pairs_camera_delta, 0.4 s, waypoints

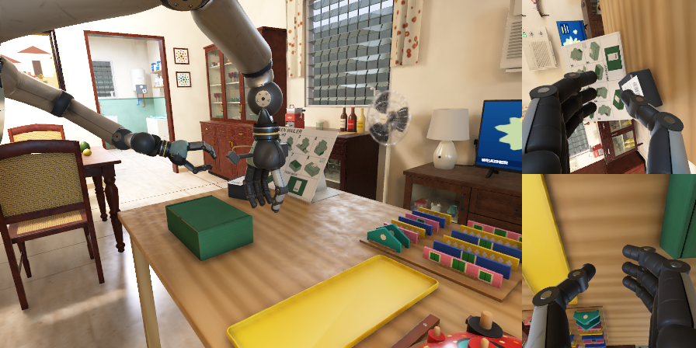R 17 65 702, 4 97 24, -57 -18 80, 33, tips 0 -27 145, 23 25 146, 0 24 146, -23 25 146. L -186 -49 1098, 92 24 32, -33 90 28, 30, tips 0 24 145, 23 -23 146, 0 -23 147, -23 -23 147. Base. Camera 411, -4 -97 -25

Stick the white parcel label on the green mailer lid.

R: position x=+0 y=+0 z=+0 rotation rx=+0.0 ry=-0.1 rz=-0.1 grip=+1 thumb thumb_x=+0 thumb_y=-1 thumb_z=+0 index index_x=+0 index_y=+0 index_z=+0 middle middle_x=+0 middle_y=+0 middle_z=+0 ring ring_x=+0 ring_y=+0 ring_z=+0 | L: position x=+33 y=-21 z=+50 rotation rx=-22.4 ry=-16.0 rz=-4.9 grip=-1 thumb thumb_x=+0 thumb_y=+0 thumb_z=+0 index index_x=+0 index_y=+0 index_z=+0 middle middle_x=+0 middle_y=+0 middle_z=+0 ring ring_x=+0 ring_y=+0 ring_z=+0 | base forward=+0 left=+0 turn_left=+0.0
